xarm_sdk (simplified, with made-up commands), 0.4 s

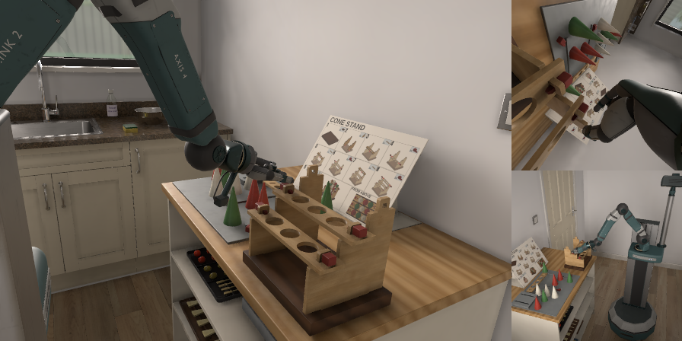R 295 -573 206, -23 -91 -35, 97 -22 -8, 21, tips 15 22 124, 15 71 125, 7 44 70. Base. Camera -387 -169 473, 86 -42 -31, -42 -90 4
arm.set_servo_cartesian([294.9, -572.9, 206.5, -167.7, 69.3, 89.0])
arm.set_gripper_position(184)
arm.move_thumb(14.9, 22.0, 124.0)
arm.move_index(14.6, 71.5, 125.1)
arm.move_middle(6.5, 44.0, 69.6)
base.move(0.0, 0.0, 0.0)

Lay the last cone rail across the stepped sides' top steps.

arm.set_servo_cartesian([295.2, -573.0, 214.0, -167.7, 69.2, 89.0])
arm.set_gripper_position(192)
arm.move_thumb(15.0, 21.7, 124.0)
arm.move_index(15.6, 72.3, 125.1)
arm.move_middle(6.5, 44.0, 74.7)
base.move(0.1, 0.0, 0.0)
